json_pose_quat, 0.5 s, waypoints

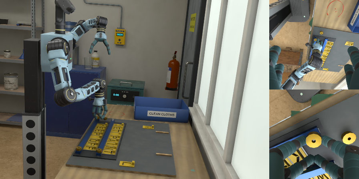R 324 -114 53, 7 -4 -100, 57 82 1, 20, tips 19 -18 131, 19 17 131, -19 6 126, -19 -6 127. L 301 141 445, -1 -34 -94, 100 0 -1, 112, tips 19 66 131, 19 -66 131, -19 -66 131, -19 66 131. Base. Camera 330 -1801 652, 12 97 -23, 99 -10 7
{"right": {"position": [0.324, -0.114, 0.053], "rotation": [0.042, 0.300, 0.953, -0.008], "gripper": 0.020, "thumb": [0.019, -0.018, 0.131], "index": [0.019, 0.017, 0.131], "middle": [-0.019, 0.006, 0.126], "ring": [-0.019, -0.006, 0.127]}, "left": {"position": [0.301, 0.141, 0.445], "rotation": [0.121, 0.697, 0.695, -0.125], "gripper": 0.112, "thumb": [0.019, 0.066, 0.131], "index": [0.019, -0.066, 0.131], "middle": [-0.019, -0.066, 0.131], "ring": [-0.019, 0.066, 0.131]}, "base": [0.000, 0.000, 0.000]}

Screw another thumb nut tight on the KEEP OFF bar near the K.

{"right": {"position": [0.304, -0.121, 0.053], "rotation": [0.028, 0.825, 0.564, -0.032], "gripper": 0.004, "thumb": [0.019, -0.006, 0.126], "index": [0.020, -0.003, 0.122], "middle": [-0.019, -0.001, 0.123], "ring": [-0.019, 0.001, 0.124]}, "left": {"position": [0.302, 0.141, 0.444]}}
